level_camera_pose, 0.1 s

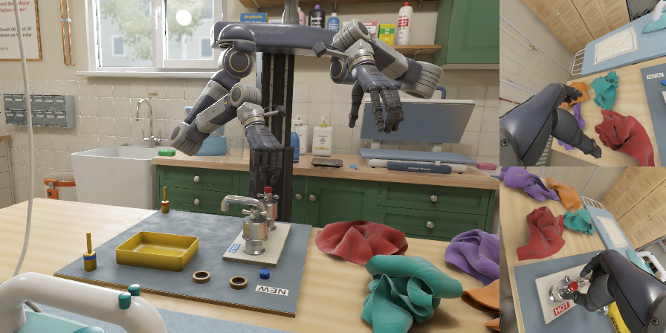R 55 191 878, 1 100 0, 46 0 -89, 17, tips 15 24 124, 15 70 125, 6 43 74, -10 40 66, -21 39 60. L 267 42 783, 0 100 0, -28 0 96, 96, tips 15 12 123, 21 -106 124, 4 -106 125, -13 -107 122, -28 -104 102. Base. Camera 352, 0 18 98, 100 -3 0
R514548470501600500546500411017t500500500i500500500m500500500r500500500l500500500 L567511446500600500472500596096t500500500i500500500m500500500r500500500l500500500 B500500500

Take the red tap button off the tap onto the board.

R514552469500600500546500411014t500504500i500497500 L567510446
